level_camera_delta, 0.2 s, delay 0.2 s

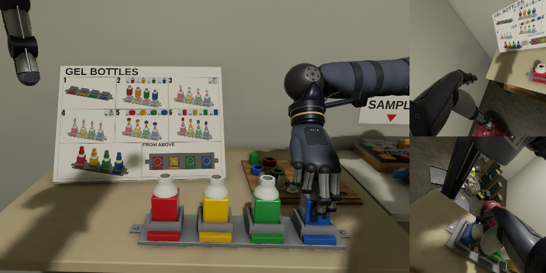R 206 282 501, 1 100 2, 0 2 -100, 39, tips 14 18 124, 24 72 125, 6 71 125, -10 43 56, -22 42 51. L -179 29 284, 0 100 0, 75 0 -66, 96, tips 15 12 123, 21 -106 124, 4 -106 125, -13 -107 122, -28 -104 102. Base. Camera 351, 1 31 95, 100 -2 0

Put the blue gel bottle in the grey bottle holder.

R499496501500500500487t500499500i500500500m500500500r500500500l500500500 L500500500 B500500500
